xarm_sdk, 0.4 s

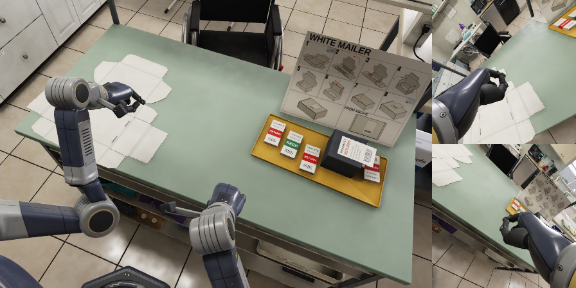R 387 -261 1012, 4 1 -100, 100 7 4, 0, tips 33 78 94, 28 106 124, 5 40 64, -10 37 59, -22 38 55. L 532 84 1055, 4 -1 -100, -100 6 -4, 0, tips 33 -78 95, 28 -107 124, 6 -40 64, -10 -38 59, -22 -37 55. Base. Camera 118 -330 1753, 51 17 -84, 38 -92 4
right.set_servo_cartesian([387.1, -260.6, 1012.1, 177.8, -0.2, 94.3])
right.set_gripper_position(0)
right.move_thumb(33.2, 78.1, 94.3)
right.move_index(28.0, 106.1, 124.1)
right.move_middle(5.4, 39.8, 63.8)
right.move_ring(-9.9, 37.3, 59.2)
right.move_little(-21.9, 37.6, 54.6)
left.set_servo_cartesian([531.8, 84.4, 1055.1, -177.7, -0.2, -93.7])
left.set_gripper_position(0)
left.move_thumb(32.7, -77.8, 94.7)
left.move_index(28.2, -106.6, 123.9)
left.move_middle(5.7, -40.1, 64.4)
left.move_ring(-10.1, -37.6, 58.5)
left.move_little(-22.2, -37.3, 54.7)
base.move(0.0, 0.0, 0.0)

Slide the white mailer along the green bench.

right.set_servo_cartesian([438.2, -176.9, 989.7, 175.5, -0.2, 97.1])
right.move_thumb(33.2, 78.1, 94.2)
right.move_index(28.3, 109.4, 121.4)
right.move_middle(5.4, 39.8, 63.7)
right.move_ring(-10.0, 37.3, 59.1)
right.move_little(-21.7, 37.7, 54.6)
left.set_servo_cartesian([548.8, 182.0, 1025.1, -175.9, -0.3, -96.0])
left.move_thumb(32.7, -77.7, 94.6)
left.move_index(29.3, -110.4, 121.3)
left.move_middle(5.8, -40.2, 64.7)
left.move_ring(-10.1, -37.6, 58.3)
left.move_little(-21.6, -36.7, 54.6)
base.move(-0.1, -0.1, 0.0)
